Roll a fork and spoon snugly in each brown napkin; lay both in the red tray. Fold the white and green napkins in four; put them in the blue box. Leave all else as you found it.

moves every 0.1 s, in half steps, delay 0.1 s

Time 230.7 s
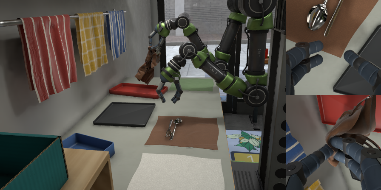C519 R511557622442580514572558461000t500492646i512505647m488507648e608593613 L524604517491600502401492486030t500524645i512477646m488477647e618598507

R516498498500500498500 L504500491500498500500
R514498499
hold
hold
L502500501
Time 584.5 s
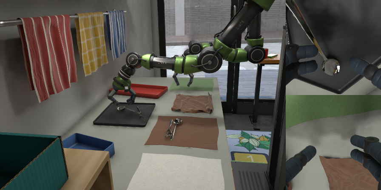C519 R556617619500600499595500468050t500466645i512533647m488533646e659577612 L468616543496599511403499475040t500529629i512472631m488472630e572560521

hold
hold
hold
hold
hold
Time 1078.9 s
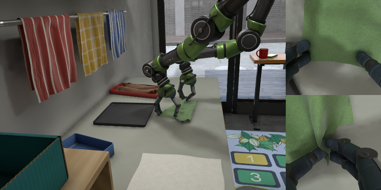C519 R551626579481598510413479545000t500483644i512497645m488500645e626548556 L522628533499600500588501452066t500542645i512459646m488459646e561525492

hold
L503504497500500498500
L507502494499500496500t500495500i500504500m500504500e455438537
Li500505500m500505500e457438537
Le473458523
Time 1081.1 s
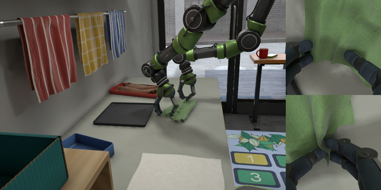C519 R551626579481598510413479545000t500483644i512497645m488500645e626548556 L522627534501600500588499452044t500524646i512462647m488462647e554516498

Lt500494500
Lt500493500m500501500
Lt500498499i500501500
Lt500494497i500505499m500505499
Lt500489496i500510499m500510499
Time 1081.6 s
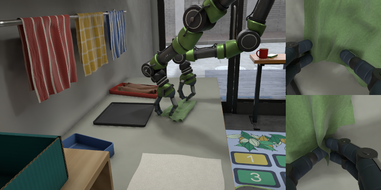C519 R551626579481598510413479545000t500483644i512497645m488500645e626548556 L522627534501600499588499452039t500518646i512462647m488462647e554516498

Lt500487495i500512499m500512499
Li500511499m500511499
Lt500493498i500510499m500510499
Lt500495499i500509499m500509499
hold
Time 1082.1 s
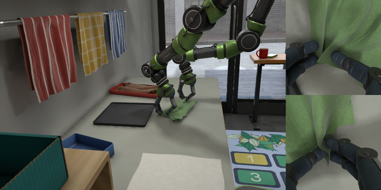C519 R551626580481598510413479545000t500483644i512497645m488500645e626548556 L522628534500600500588500452017t500505641i512471645m488471645e554516498

Lt500496499i500507499m500507499
Lt500496500i500506500m500506500
Li500505500
Lt500497500i500505500m500505500
Lt500497499i500505499m500505499
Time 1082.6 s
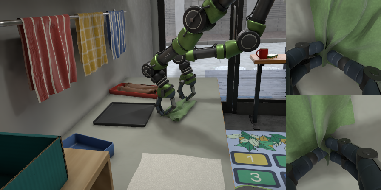C519 R551626580481598510413479545000t500483644i512497645m488500645e626548556 L522628534501600499588499452003t500499641i512479645m488479645e555516498

Lt500496499i500505499m500505499
Lm500505499
hold
Lt500496499i500505500
hold
Li500505499m500506499
Lt500496498i500506499
Lm500507499
hold
hold
Lt500495498
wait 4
L507502494500500500500i500506498e508512492
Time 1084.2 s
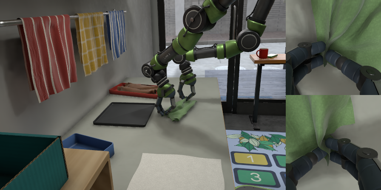C519 R551626579481598510413479545000t500483644i512497645m488500645e626548556 L522628534501600499588499452000t500497642i512481645m488480645e555516498

L505502497503500503500e534554469
L507494496503500505500e566594441
L514486490506500509500m500507499e583610427
L516478488507500511500e578592432
L514474490508500515500i500506499m500507498
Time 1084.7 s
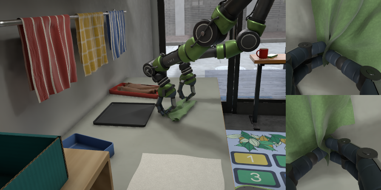C519 R550626580481598510413479545000t500483644i512497645m488500645e626548556 L523627533498600501588503452000t500497642i512482645m488481646e563528490

L513474493508500515500t500494498m500507498
L511480495507500513500
L507486496t500494497i500506498m500507498
Lt500493497i500507498m500507498
hold
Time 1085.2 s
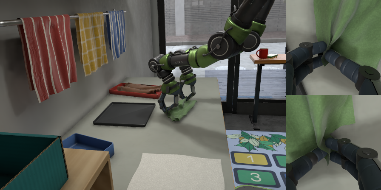C519 R551626579481598510413479545000t500483644i512497645m488500645e626548556 L524623533490599506587512453000t500496642i512482645m488482646e574539480

hold
Lm500507498
Li500508498
R501488498e496488501 L502488500e495486505
R502472500e496472501 L502474500m500508498e495470505
R502458500e496458501 L502458500t500493496e495456505
R502456500e496454501 L501456498e497452503
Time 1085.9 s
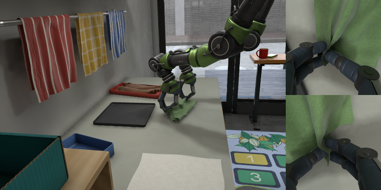C519 R550624579481598510413479545000t500483644i512497645m488500645e626547556 L525621533490599506587512453000t500496643i512483646m488483646e575538480

R501468498e496464501 L501466498e497462503
R501482498 Li500508497
hold
hold
hold
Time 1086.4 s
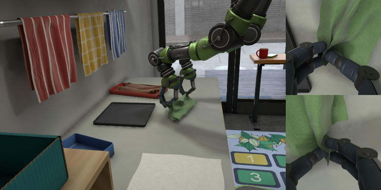C519 R551619579481598510413479545000t500483644i512497645m488500645e626540556 L525615533489599506587512453000t500496643i512483646m488483646e575532480

hold
R494476501503496505500 L503486495502496508500
R484456502505492513500 L502474491505492513500
R476440504506490517500 L501464487508490519500
R476434504508488519500 L501460485509488520500
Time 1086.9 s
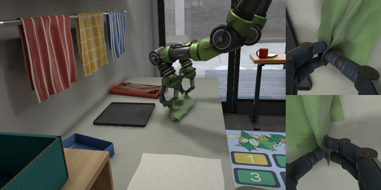C519 R549616580479597511413476544000t500483644i512497645m488500645e627541556 L524614532486599507588515454000t500496643i512483646m488484646e577534478

R474432504508488519500 L501458487509488520500
R472434504509488520500 L499460488509486520500
R472434504509488520500 L499460488509486520500
R472434504509488520500 L499460488509486520500
R472434504507490519500 L496456491507490521500
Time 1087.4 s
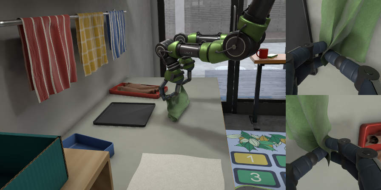C519 R543602581464592514414462534000t500483644i512497645m488500645e631542554 L524606530472595511588531464000t500496643i512483646m488484646e586539470

R473438506507492519500 L492454494507490519500
R471440509507492519500 L488452495504492518500
R469440509507494519500 L487452497506492517500
R469440509505494519500 L487452497504494518500
R469440509505494519500 L486450495504494518500
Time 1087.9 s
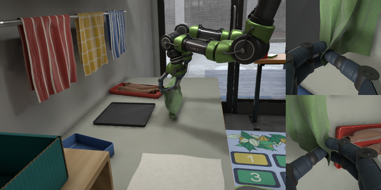C519 R537589583451586516418449527000t500483644i512497645m488500645e632542554 L521596529458590513585544472000t500496643i512483646m488484646e591542465

R469440509505492519500 L487450497504494516500
R469440509507492519500 L486450495506492515500
R469438509507492519500 L486450495506492517500
R471442509506494517500 L487452497506492515500
R481458505503496514500 L491466498503496512500
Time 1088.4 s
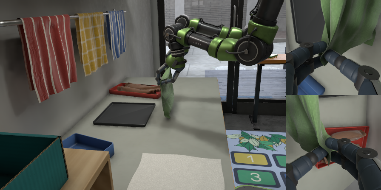C519 R530577585439578516425437520000t500483644i512497645m488500645e631542555 L518586528447584514581554478000t500496643i512483646m488484646e593542463

R490476502502498508500
hold
hold
hold
L501498498
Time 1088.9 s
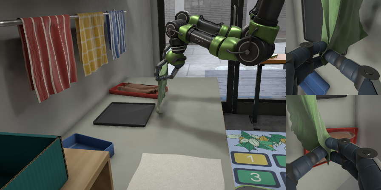C519 R527571586435574516428433518000t500483644i512497645m488500645e630542555 L517582528443581514578559480000t500496643i512483646m488484646e594542463

hold
hold
hold
hold
hold
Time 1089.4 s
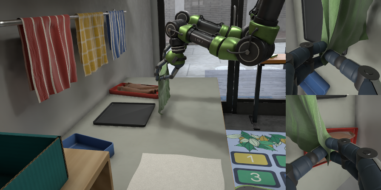C519 R527571586435574516428433518000t500483644i512497645m488500645e630542555 L517582528443581514578559480000t500496643i512483646m488484646e594543463

hold
hold
hold
hold
hold
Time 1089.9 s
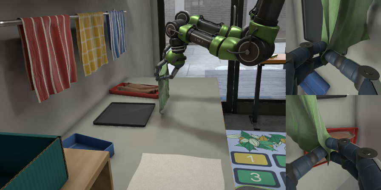C519 R527571586435574516428433518000t500483644i512497645m488500645e630542555 L517582528443581514578559480000t500496643i512483646m488484646e594543463

hold
hold
hold
hold
hold
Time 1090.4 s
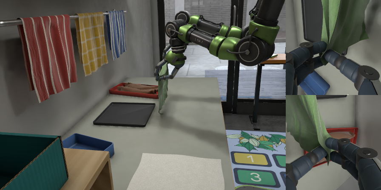C519 R527571586435574516428433518000t500483644i512497645m488500645e630542555 L517582528443581514578559480000t500496643i512483646m488484646e594543463

hold
hold
hold
hold
hold
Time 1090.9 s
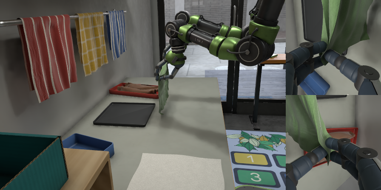C519 R527571586435574516428433518000t500483644i512497645m488500645e630542555 L517582528443581514578559480000t500496643i512483646m488484646e594543463

hold
hold
hold
hold
hold
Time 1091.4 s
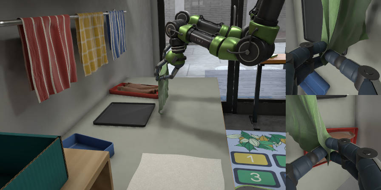C519 R527571586435574516428433518000t500483644i512497645m488500645e630542555 L517582528443581514578559480000t500496643i512483646m488484646e594543463

hold
hold
R516514496499500494500 L515514494499498496500
R529532493498500490500 L529530491498498492500
R539544491497500486500 L540542488497500488500
R543548490496500484500 L544546487497500486500
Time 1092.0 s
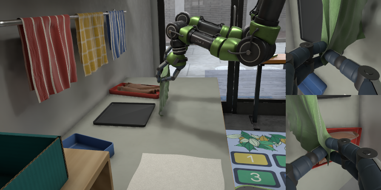C519 R529575585437576515426435519000t500483644i512497645m488500645e631542555 L519585527445583513580556480000t500496643i512483646m488484646e594543462

R545548489496500484500 L546546487497500486500
R545548489496500484500 L545546489497500486500
R543544490497500486500 L545544489497500488500
R543540490499500488500 L544540487498500490500
R544538487500500490500 L546538487498500492500
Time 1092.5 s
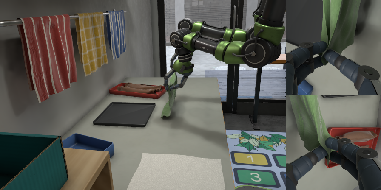C519 R538585583446583513420444520000t500483644i512497645m488500645e635543553 L528594525453588511585548479000t500496643i512483646m488484646e598544459

R544536487498500490500 L544536487498500492500
R545536489498500492500 L546536487498500492500
R545536489498500492500 L545534489498500492500
R545536489498500492500 L545536489498500492500
R545536489498500490500 L544536487498500492500
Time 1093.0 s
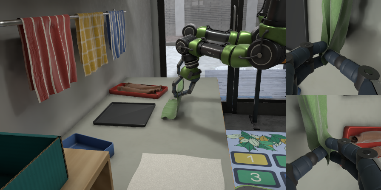C519 R547593581451586512416450521000t500483644i512497645m488500645e641544552 L538602523458590510587543478000t500496643i512483646m488484646e601544456

R543536490498500490500 L542536488500500492500
R541538490498500490500 L540534488500500492500
R539538491498500490500 L540536488498500490500
R539538491498500490500 L538534489498500490500
R539540491498500490500 L539536491498500490500
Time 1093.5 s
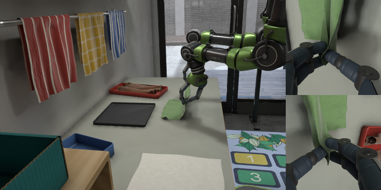C519 R556601579457590511413456522000t500483644i512497645m488500645e646545550 L546610521463593509590538477000t500496643i512483646m488484646e604545453

R539540491498500492500 L539536491498500492500
R537538491498498492500 L538536489498500492500
R537536491498498492500 L537532489498500492500
R527526494 L527522492
hold
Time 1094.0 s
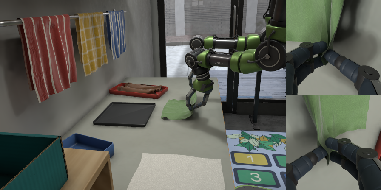C519 R563609577462592509410461522000t500483644i512497645m488500645e650545549 L554617519469595507592532477000t500496643i512483646m488484646e606545451

hold
hold
hold
R482506502500500498500 L490506500500500498500
R463512507499500496500 L479510505
R447516512499500494500 L469514507499500496500
